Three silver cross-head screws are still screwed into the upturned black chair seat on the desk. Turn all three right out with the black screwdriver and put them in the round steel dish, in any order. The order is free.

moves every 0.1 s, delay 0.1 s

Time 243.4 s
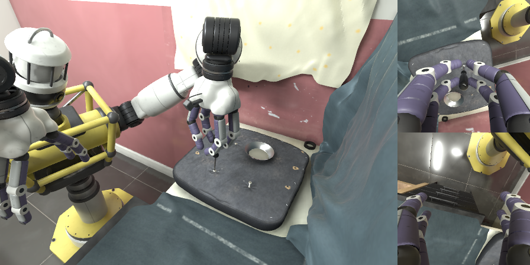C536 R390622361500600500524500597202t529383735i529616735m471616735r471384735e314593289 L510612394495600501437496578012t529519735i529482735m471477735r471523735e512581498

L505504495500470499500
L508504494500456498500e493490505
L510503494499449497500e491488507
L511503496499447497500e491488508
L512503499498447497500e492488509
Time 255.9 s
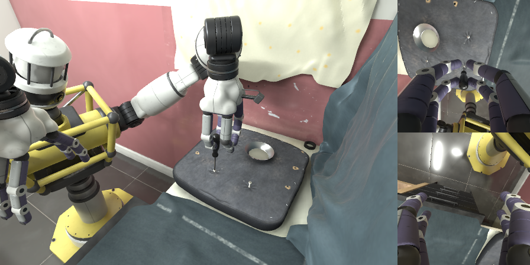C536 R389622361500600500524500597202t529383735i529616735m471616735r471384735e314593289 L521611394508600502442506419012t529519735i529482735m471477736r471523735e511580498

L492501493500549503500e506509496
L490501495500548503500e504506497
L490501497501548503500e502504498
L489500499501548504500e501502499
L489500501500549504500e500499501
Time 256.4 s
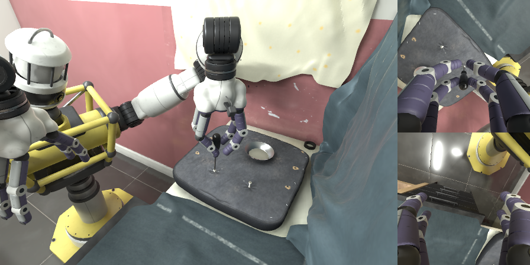C536 R390622361500600500524500597202t529383735i529616735m471616735r471384735e314593289 L517612391503600499401502490012t529519735i529482735m471477736r471523735e513583496

L490500504500547503500e499497502
L490500505501546503500e497495503
L492500505501541503500e496494503
L494501505501533503500e496494503
L498502503500514502500e497495503
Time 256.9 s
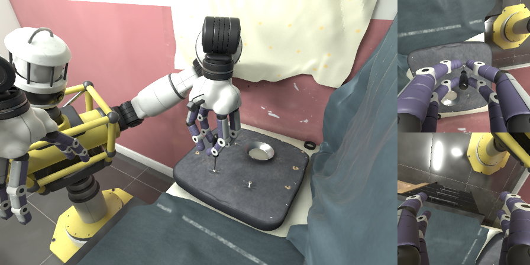C536 R389622361500600500524500597202t529383735i529616735m471616735r471384735e314593289 L511612393496600501429497571012t529519735i529482735m471477735r471523735e512581497

L502504498500490500500
L506504495500469498500
L508504494500455497500e493489506
L510504495499449497500e491487509
L511504496498447497500e491487509
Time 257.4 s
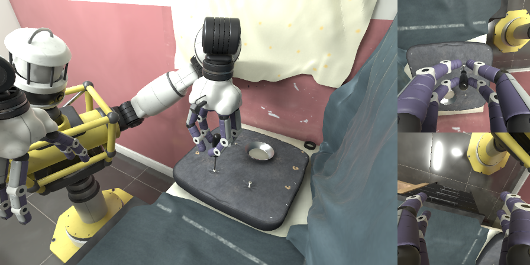C536 R389622361500600500524500597202t529383735i529616735m471616735r471384735e314593289 L513612392498600501410498543012t529519735i529482735m471477735r471523735e508575499

L513504498498447497500e491488509
L513503501498447496500e491488509
L512503503498448496500e491488510
L511503505498448496500e490487510
L510503507498448496500e489487509
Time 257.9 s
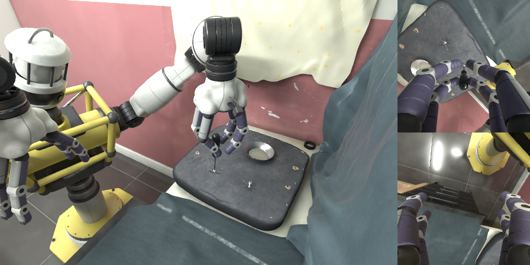C536 R389622361500600500524500597202t529383735i529616735m471616735r471384735e314593289 L518612392504600501410504457012t529519735i529482735m471477735r471523735e503569501

L509503509498448495500e488487508
L507503510499448495500e486486507
L504503511499448495500e485485506
L502503511499448495500e484484505
L501503512499447495500e484484504
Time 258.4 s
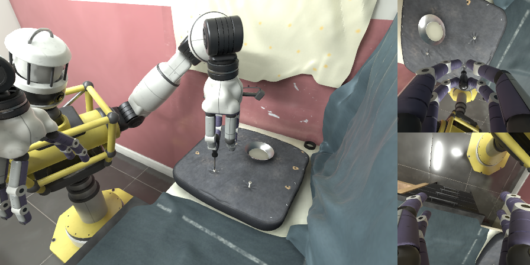C536 R389622361500600500524500597202t529383735i529616735m471616735r471384735e314593289 L522611398508599507495507400012t529519735i529482735m471477735r471523735e494560504

L498503511500448495500e483484502
L496503510500448495500e481483500
L494503509500448495500e480483499
L492503508500448496500e479484498
L491503506500448496500e478484496
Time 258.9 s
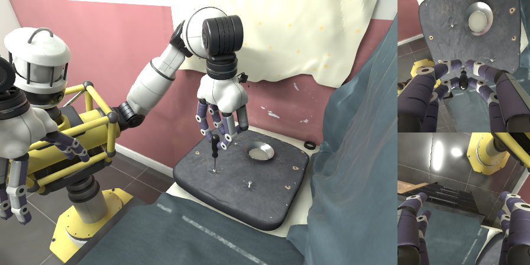C536 R389622361500600500524500597202t529383735i529616735m471616735r471384735e314593289 L519611403505599512580503441012t529519735i529482735m471477735r471523735e483551504

L490504504501448496500e477484494
L489504502501449496500e481487494
L490504499501452496500e491494496
L491504498501453497500e498499497
L491504496501452497500e501501497
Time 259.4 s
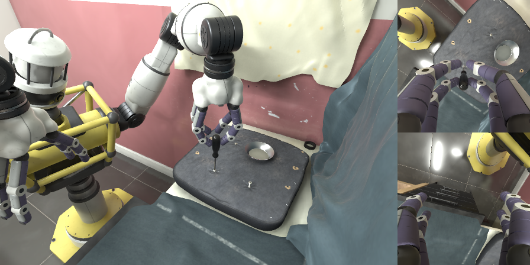C536 R389622361500600500524500597202t529383735i529616735m471616735r471384735e314593289 L514611405500599514598497521012t529519735i529482735m471477735r471523735e476546503

L492504494501451497500e502501498
L493504493500452498500e502501498
L494505492500452498500e502501498
L496505491500457498500e508506500
L498504492500465499500e518512501
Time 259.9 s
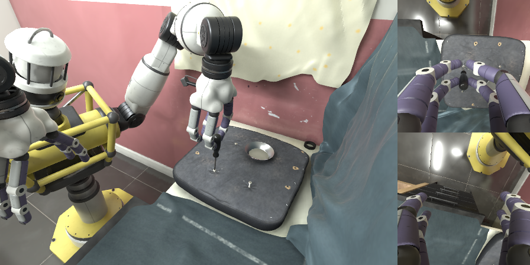C536 R389622361500600500524500597202t529383735i529616735m471616735r471384735e314593289 L509611401495599509544494590012t529519735i529482735m471477735r471523735e475545503

L500504496500477500500e518512502
L500504499501490501500e511508501
hold
hold
L501504500500501501500
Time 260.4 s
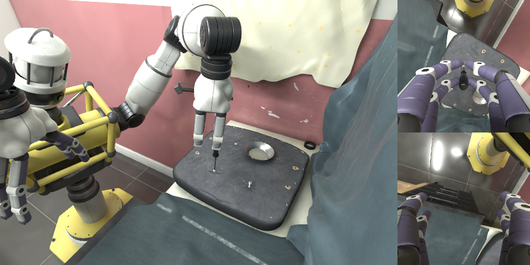C536 R389622361500600500524500597202t529383735i529616735m471616735r471384735e314593289 L508611399494600507510493599012t529519735i529482735m471477735r471523735e480549504

L501502502501511502500e521516500
L502500505501523502500e536528499
L506500508501536503500e533528498
L505499510502546504500e524522497
L507499509502551504500e519517495
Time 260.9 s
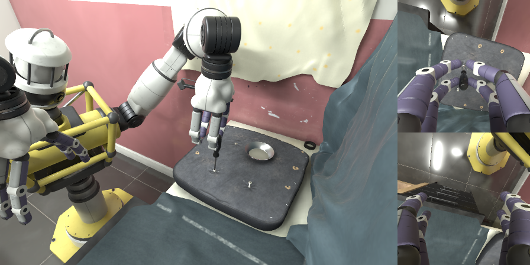C536 R390622361500600500524500597202t529383735i529616735m471616735r471384735e314593289 L509611401495599509542494590012t529519735i529482735m471477735r471523735e491557505

L509500507502549504500e516515494
L510500505502547503500e514514494
L510501503502546503500
L510500502502545503500e509511495
L511501500501545502500e504505497
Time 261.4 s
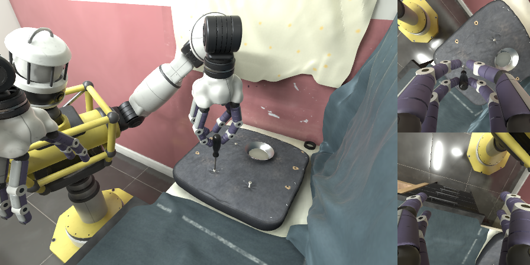C536 R389621361500600500524500597202t529383735i529616735m471616735r471384735e313593289 L514610405499599514598498520012t529519735i529482735m471477735r471523735e500566503

L510500498501544502500e501502498
L509500497501545502500e503503498
L509501495501545502500e505506498
L508501493501546502500e506508498
L506501491500547502500e507509497
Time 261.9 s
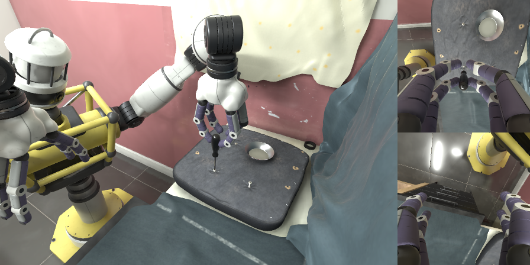C536 R389621361500600500524500597202t529383735i529616735m471616735r471384735e314593289 L520611403506599513572505431012t529519735i529482735m471477735r471523735e504570502

L506501490500548502500e509511497
L504501490500548502500e509511497
L501501489500548503500e509512497
L499501489500549503500e509512496
L498501490500549503500e508511496
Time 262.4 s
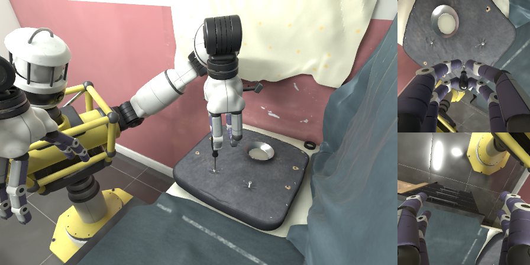C536 R389621361500600500524500597202t529383735i529616735m471616735r471384735e313593289 L522611397509599506488507401012t529519735i529482735m471477735r471523735e508577499

L496501490500548503500e508512496
L493501491500549503500e508512496
L492501492500549503500e507511496
L491500494500549503500e505508497
L490501496500548503500e504506497
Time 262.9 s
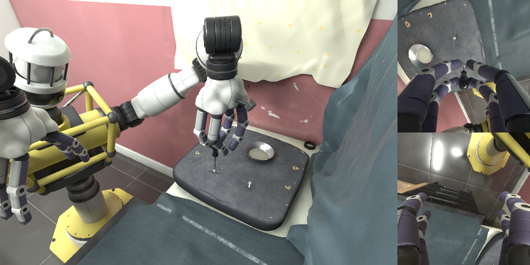C536 R389622361500600500524500597202t529383735i529616735m471616735r471384735e314593289 L519611392505600499413504452012t529519735i529482735m471477736r471523735e512582497

L489501498501548503500e502504499
L489500500501549503500e500500500
L489500501501548504500e499499500
L490500504501547504500e498497502
L491500505500546504500e496493504
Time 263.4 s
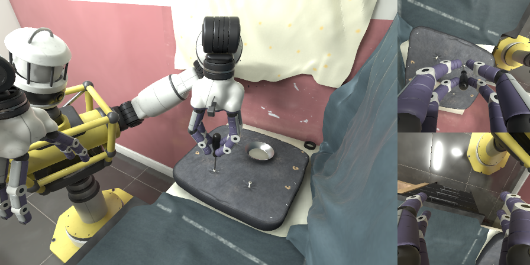C536 R389622361500600500524500597202t529383735i529616735m471616735r471384735e314593289 L513612392498600499409499541012t529519735i529482735m471477735r471523735e512582497

L493500505500539503500e496493504
L495501505500530502500e497495503
L499503501501506501500e497496503
L503504498500482499500
L506504495500463498500e495492505
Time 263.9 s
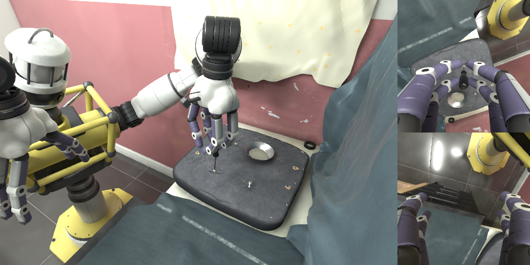C536 R389621361500600500524500597202t529383735i529616735m471616735r471384735e314593289 L510612394495600501436496577012t529519735i529482735m471477735r471523735e510579499

L509504494499453498500e493489506
L511504494499449497500e492489507
L512504497498446497500e492488508
L512503499498446496500e491488510
L513503502498448496500e490487509
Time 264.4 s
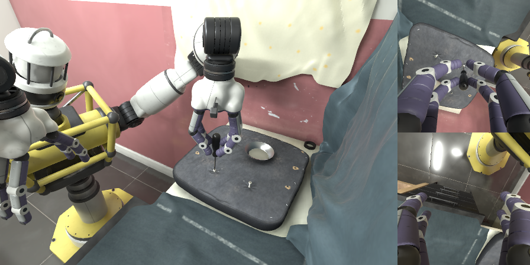C536 R389622361500600500524500597202t529383735i529616735m471616735r471384735e314593289 L516612391501600500400501498012t529519735i529482735m471477735r471523735e505572500

L512503503498449496500e490487509
L511503506498449496500e489487509
L509503508498448496500e488486508
L508503509498447495500e487486508
L507503510499449495500e487486506
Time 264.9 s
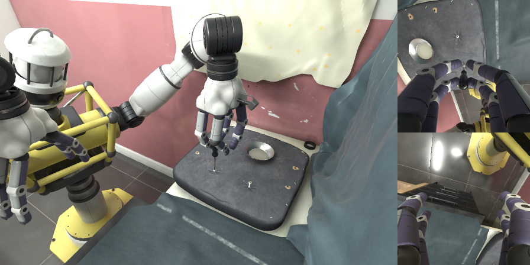C536 R389622361500600500524500597202t529383735i529616735m471616735r471384735e314593289 L521611394507600503446506416012t529519735i529482735m471477735r471523735e498564503

L504503511499448495500e485485505
L502503512499447495500e484484505
L499503512499449495500e483484504
L497503511500448495500e482484502
L495503510500447495500e481483500
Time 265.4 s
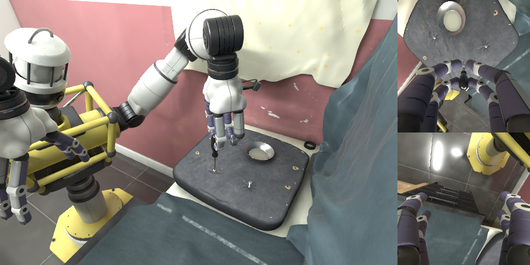C536 R389622361500600500524500597202t529383735i529616735m471616735r471384735e314593289 L522611400508599509530506405012t529519735i529482735m471477735r471523735e491557504

L493503509500447496500e479483498
L491503507500447496500e478483497
L491503505501449496500e477484495
L490503503501449496500
L490504501501450496500e486490495
